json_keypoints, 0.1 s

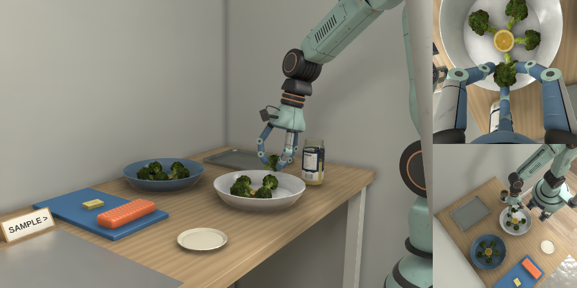R 345 -15 937, 15 20 -97, 75 -66 -2, 37, tips 0 -26 147, 23 14 146, -23 13 147. Base. Camera -208 927 1238, 61 -76 -23, -78 -62 -1
{"arm": {"points": [327.4, -38.5, 1053.6, 323.5, 3.7, 937.8, 366.2, -33.7, 936.6], "thumb": [0.0, -25.6, 146.7], "index": [23.5, 13.7, 146.3], "middle": [-22.9, 13.2, 146.7]}, "base": [0.0, 0.0, 0.000]}

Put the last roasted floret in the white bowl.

{"arm": {"points": [300.0, -31.8, 1050.0, 294.6, 9.3, 935.4, 330.0, -13.1, 933.4], "thumb": [0.0, -22.5, 145.6], "index": [19.7, 12.1, 145.2], "middle": [-18.2, 10.5, 144.9]}}
